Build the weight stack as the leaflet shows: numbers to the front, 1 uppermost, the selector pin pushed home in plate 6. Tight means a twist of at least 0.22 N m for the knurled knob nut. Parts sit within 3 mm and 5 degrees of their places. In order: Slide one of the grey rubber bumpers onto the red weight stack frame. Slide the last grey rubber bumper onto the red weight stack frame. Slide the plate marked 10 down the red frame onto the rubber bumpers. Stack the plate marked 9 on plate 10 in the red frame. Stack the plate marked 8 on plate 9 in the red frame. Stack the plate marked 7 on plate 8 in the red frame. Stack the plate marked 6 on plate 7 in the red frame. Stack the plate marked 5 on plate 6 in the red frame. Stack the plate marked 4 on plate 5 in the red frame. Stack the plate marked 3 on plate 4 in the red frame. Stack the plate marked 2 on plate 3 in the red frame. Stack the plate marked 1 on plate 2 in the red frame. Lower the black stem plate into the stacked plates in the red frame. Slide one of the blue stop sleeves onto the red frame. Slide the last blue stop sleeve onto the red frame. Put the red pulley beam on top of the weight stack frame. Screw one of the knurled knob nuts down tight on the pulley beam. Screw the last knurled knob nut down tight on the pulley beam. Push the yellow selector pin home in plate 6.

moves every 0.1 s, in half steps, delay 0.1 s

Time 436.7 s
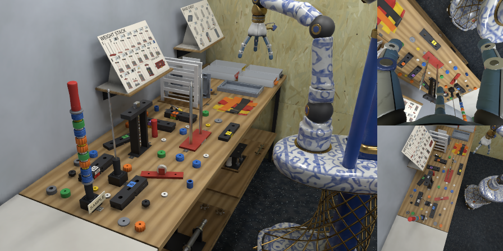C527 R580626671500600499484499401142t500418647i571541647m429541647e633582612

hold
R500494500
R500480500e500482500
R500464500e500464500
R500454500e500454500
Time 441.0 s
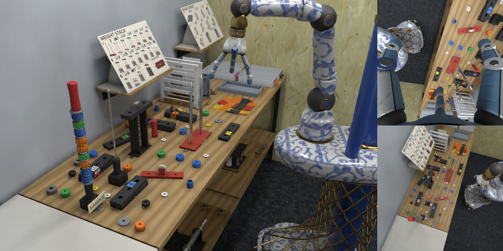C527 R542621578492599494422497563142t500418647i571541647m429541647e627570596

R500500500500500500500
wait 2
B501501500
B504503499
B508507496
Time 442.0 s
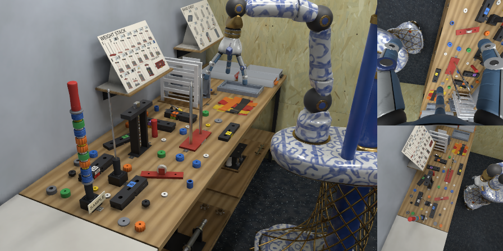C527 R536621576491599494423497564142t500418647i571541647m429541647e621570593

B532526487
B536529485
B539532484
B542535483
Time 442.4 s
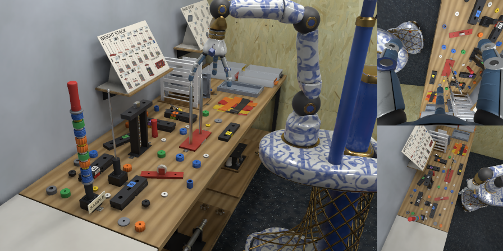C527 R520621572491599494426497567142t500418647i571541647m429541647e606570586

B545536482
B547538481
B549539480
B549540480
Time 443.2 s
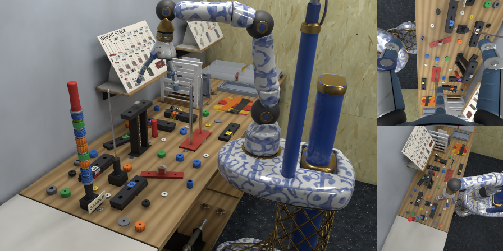C527 R473621563491599495434497575142t500418647i571541647m429541647e560570567

B547537481
B545536482
B541534483
B538531485
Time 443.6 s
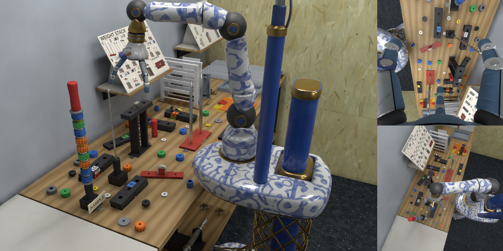C527 R448621561490599496438497579142t500418647i571541647m429541647e536570560

B535528486
B531525487
B527522489
B522518491
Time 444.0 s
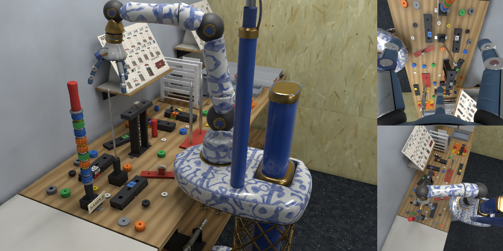C527 R430621560490599496442498581142t500418647i571541647m429541647e518570556

B517515493
B512511495
B507506497
hold
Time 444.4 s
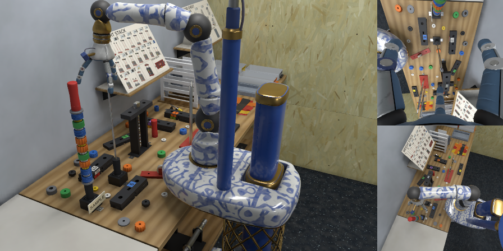C527 R421621560490599496443498582142t500418647i571541647m429541647e508570554

hold
hold
hold
hold
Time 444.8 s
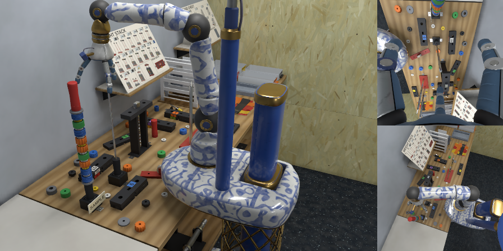C527 R420621560490599496444497583142t500418647i571541647m429541647e507570554

hold
hold
R479502504t500504500i497498500m503498500
R455504507t500509500i492495500m508495500
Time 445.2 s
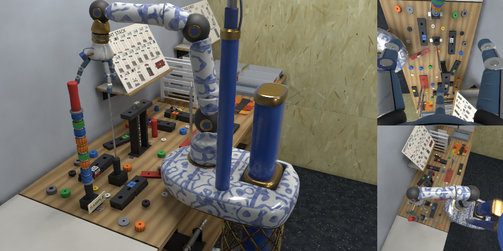C527 R420621560490599496444497583142t500418647i571541647m429541647e507570554

R431518508t500512500i490494500m510494500
R417536509t500510500i491495500m509495500
R415562507t500507500i491495500m509495500
R421584503t500505500i491495500m509495500
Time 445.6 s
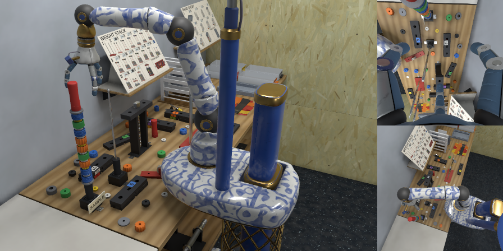C527 R405626562491600496444498583120t500432647i559534647m441534647e494573556

R430602498t500505500i491495500m509495500
R436614497t500506500i491495500m509495500
R438620495t500507500i491495500m509495500
R440620495t500508500i491495500m509495500
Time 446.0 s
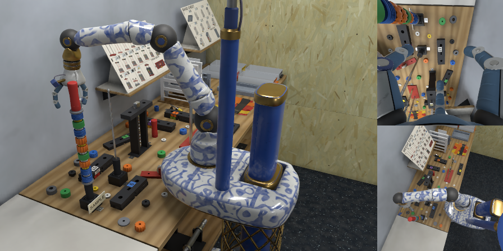C527 R391649562491600496444498583099t500439647i548528647m452528647e479579558

R440620495t500508500i496498500m504498500
R438620495t500508500i496498500m504498500
R438620493t500508500i496498500m504498500
R441620489t500497500i498499500m502499500
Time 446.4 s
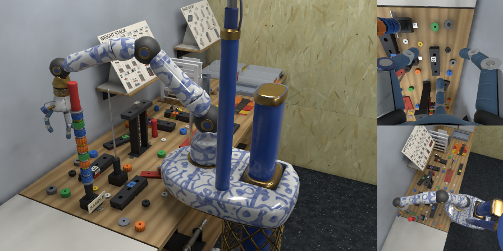C527 R378674561491600496444498583082t500449647i541524647m459524647e465590559

R446618480t500505499i489493498m511493498
R449618470t500503500i499499500m501499500
R454616463500502502500t500505500
R461612457t500502500
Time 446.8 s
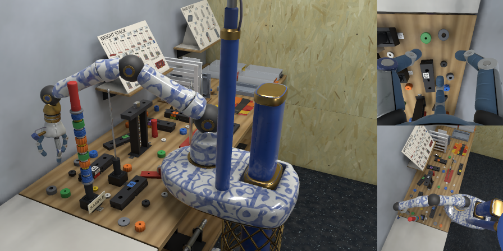C527 R367699556491600496444498583070t500453647i536521647m464521647e450606558

R468602462i502501500m498501500
R477590471
R486568484
R493544493
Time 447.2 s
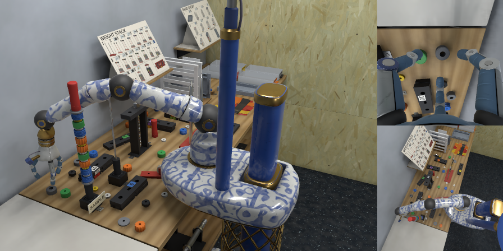C527 R361718550491600497444498583074t500455647i539522647m461522647e441622554

R498520498
hold
R500500500
hold
Rt500503500i497499500m503499500
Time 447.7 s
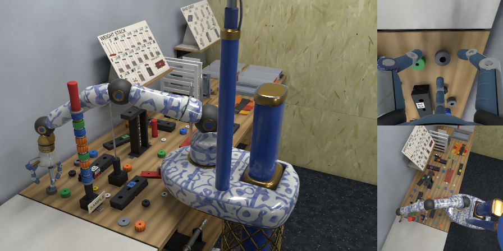C527 R360724549490599497444498583074t500455647i539522647m461522647e440626553

R500506500i495498499m504497499
R502514500t500511498i485492497m514492497
R504526498t500502500i498498500m502499500
R504534498i503501501m498502501
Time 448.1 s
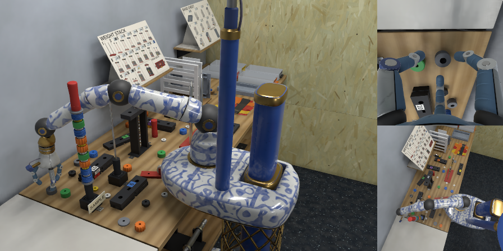C527 R360726549490599497444498583056t500462646i530518645m469518645e440627553

R504536498
R502534500
R502528500
R500518500m499500500
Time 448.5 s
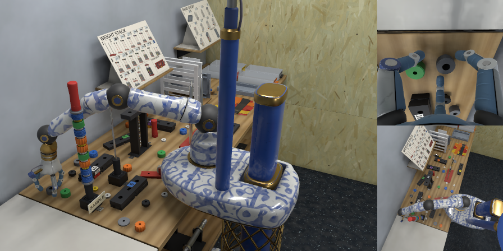C527 R361734548491599497444498583065t500459647i535520647m465521647e439631553

R500508500
R500502500
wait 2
Rt500506500i495497500m505497500
Rt500511500i490494500m510494500
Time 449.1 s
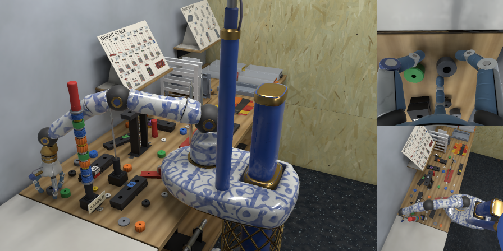C527 R361736548490599497444498583065t500459647i535520647m465520647e438633553

Rt500503499i495497499m505497499
Rt500511497i485492495m514492495
Rt500504500i497498500m503498500
Rt500505499i493496498m507496498
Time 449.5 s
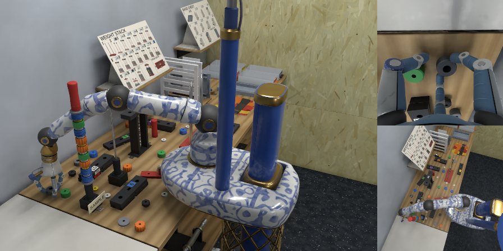C527 R361736548490599497444498583046t500468646i526515645m473515645e438633553

Rt500510496i483492493m517492493
Rt500517493i475487487m526487487
Rt500512495i478490490m522490490
Rt500490505i502505503m498505503
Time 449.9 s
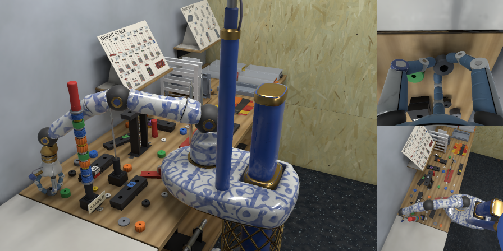C527 R361736548490599497444498583029t500483641i523507644m476507644e438633553

Rt500486506i504507503
Rt500487506i503508503m497507503
Rt500496501i501507501m500507501
Rt500501500
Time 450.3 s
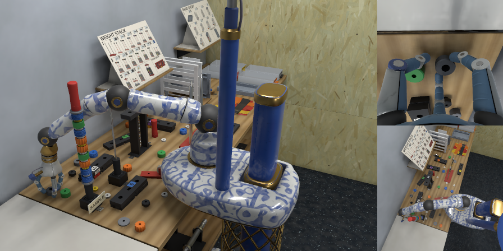C527 R361736548490599497444497583045t500469648i527514647m473513647e438633553

Rt500502499i499500499m502501499
Ri498498499m502499499
Ri498497499m502498499
Ri497498500
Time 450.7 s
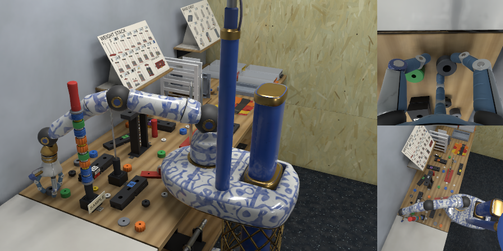C527 R361736548490599497444498583044t500471647i527516647m474516647e438633553

hold
Rm502499499
Ri497499499m503499499
R500494500
R502482500i497499499m503499500
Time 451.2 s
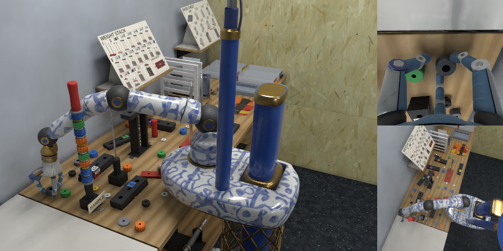C527 R361736548490599497444498583043t500471647i526514647m474515647e438633553

R506466505
R511448509500498500500m504499499
R520432520500496500500m504499499
R536420536500492500500i497500499
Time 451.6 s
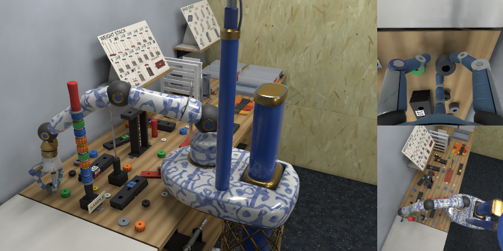C527 R362729549490599497444497583043t500471647i526514647m474514647e440627554

R553412550500490498500i496500499m504499499
R563406563500488498500
R569406568500486498500
R573404571500486498500m505500499
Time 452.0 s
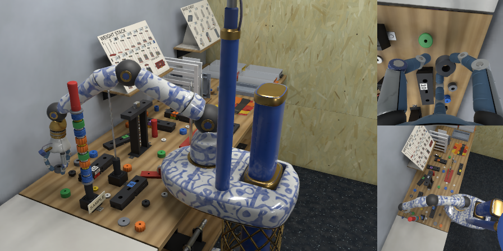C527 R372711559490599496438497579043t500471647i526514647m474514647e449608560

R573404571502486498500
R573406571502486498500
R573406569500486496500
R573404571500486496500i496500499
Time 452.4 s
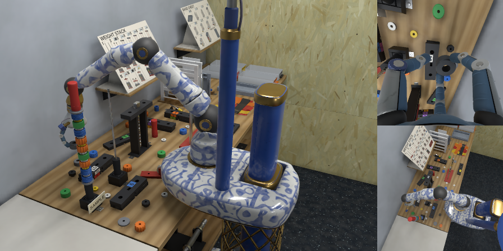C527 R387691573490599496431496572043t500471647i526514647m474514647e465591567

R571404570500486496500
R571406568500486498500i495500499m505499499
R575410569500484498500
R581416569500484498500i495499498
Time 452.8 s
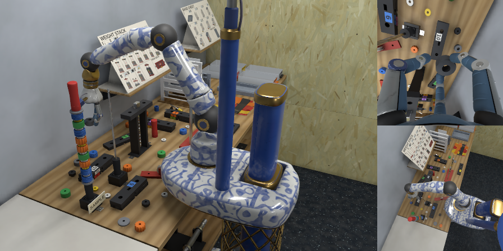C527 R402671588491599495424496565043t500471647i526515647m474514647e481580569

R589430568500482496500
R599444567500480496500m506499498
R607458568500478498500
R613464569500478498500
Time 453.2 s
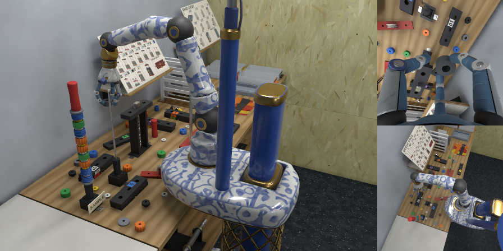C527 R420656602492600494416497554042t500471647i525514646m474514647e496574568

R615468567498478498500i495499499
R617470567498478498500
R617474567500478498500
R617476569500482498500
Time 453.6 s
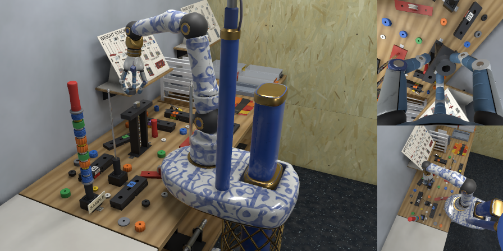C527 R445649616493599492408497540042t500471647i526515646m475514647e507571565

R619480570500484496500m505500498
R619484570500488496500i494499499
R619486570500490498500m505500499
R619488570500490498500
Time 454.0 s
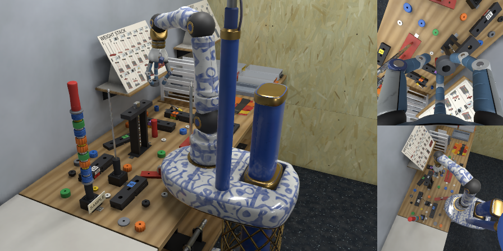C527 R469645630494599491404497529042t500471647i526515646m475514646e513570565

R617490567500492498500
R611492567500492498500m506500499
R598496557500492498500
R577504545500494498500
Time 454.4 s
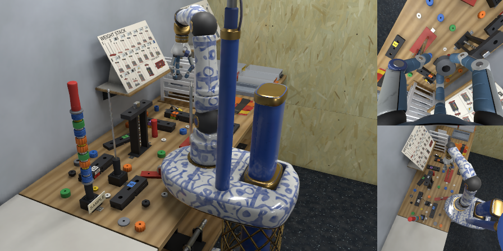C527 R494642644495599491403497522042t500471647i525514647m474515647e514571570

R551512530
R526514517
R508512505m507499498
hold
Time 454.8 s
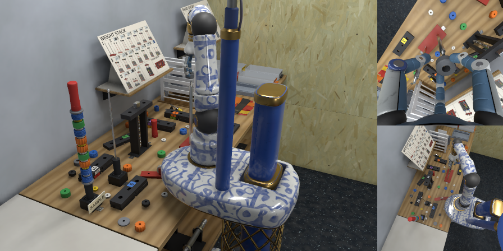C527 R506644651495599490402497520042t500471647i525514647m475515647e515572576

R500500500i494500499
Rm507498498
hold
hold
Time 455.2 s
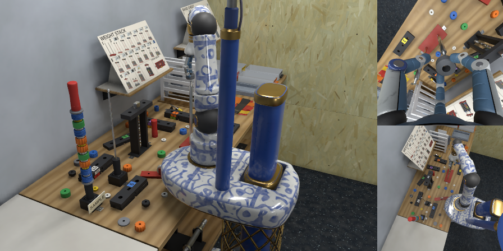C527 R506645651496599491402498520042t500471647i525515647m475515647e515572576

R501500494
R503500490i494499498
R504504486
R504508486
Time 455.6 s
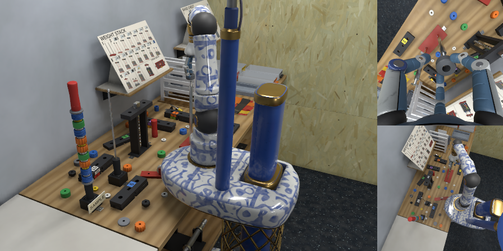C527 R506645650496599491402498520042t500471647i525515647m475515647e515572574

R503516490
R503520492i494499498
R502526496
R500526498
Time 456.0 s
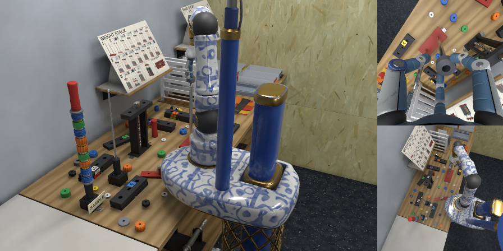C527 R507648648496599491402498520042t500471647i525515647m475514647e516571573

R500524500
R500518500
R500512500i493498498
R500508500
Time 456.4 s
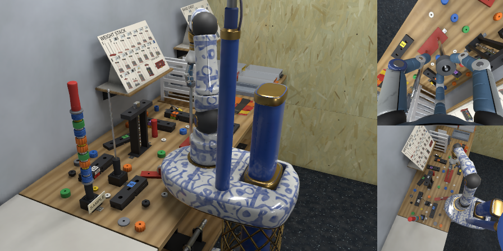C527 R507653647496599491402498520042t500471647i525515647m475514647e515572574

hold
hold
hold
R500506500501498506500t500505500i498500500m502500500
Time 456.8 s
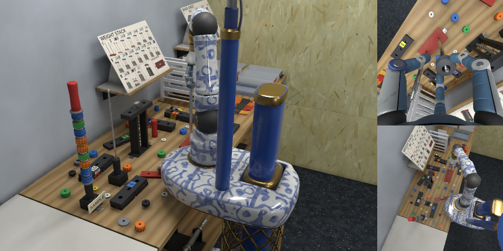C527 R507654647496599491402498520042t500471647i526514647m475514647e515572574

R502514500502498514500t500511500i499500500m501500500
R504526500505500527500t500512500i499500500m501500500
R504534498506500537500t500500499i496498499m504498499
R506544499507500543500t500498498i492496497m509496497
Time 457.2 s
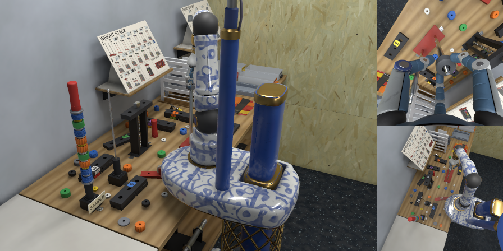C527 R507658647485599493403487519037t500481647i526515647m474514647e517572574

R506552501509500543500t500501497i488494495m513494495
R506564501508500537500t500504498i488494496m513494495e525510531
R504578498507500529500i488495496e523516545
R504596500504500517500
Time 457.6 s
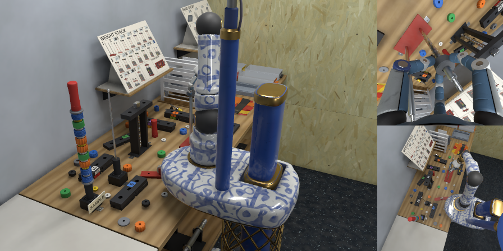C527 R507666647460592498410461518035t500481644i525513646m475512646e521573578

R502608500501500506500
R502614500500500502500
R502616500
R502618500
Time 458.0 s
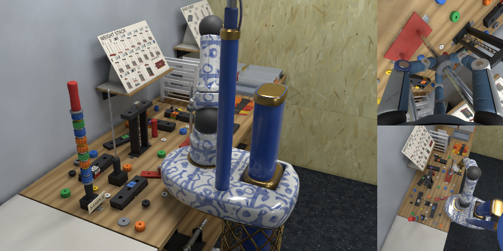C527 R507689647450586499415450517033t500483644i526513646m476511646e523578591

R502616502
R502614502
R502608502
R504592502
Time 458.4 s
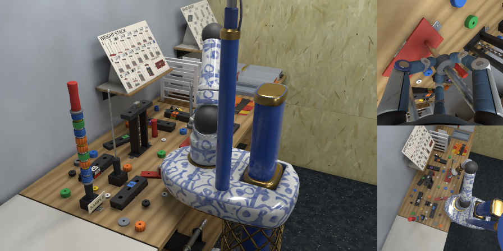C527 R507714647449586499415450517033t500483644i526513646m476511646e527589607

R504576502
R502556502
R502540502
R502526502
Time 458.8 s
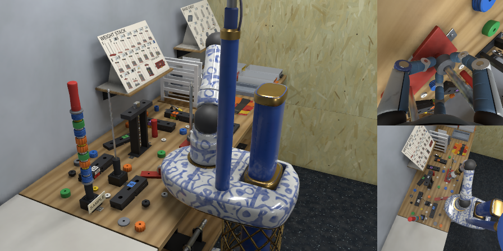C527 R507730647450586499415450517033t500483644i527513646m477511646e531600617

R502518502
hold
hold
hold
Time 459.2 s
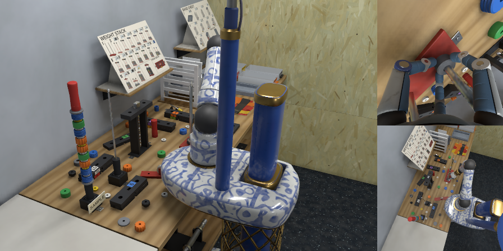C527 R507733647450586499415451517032t500484643i527513646m477511646e532603619

Rt500497501i488495496m508497497
Rt500489502i496500498m500502499
Rt500480504i504505500m492507501
Rt500477504i507506500m489508501
Rt500475504i507506500m490507501
Rt500473504
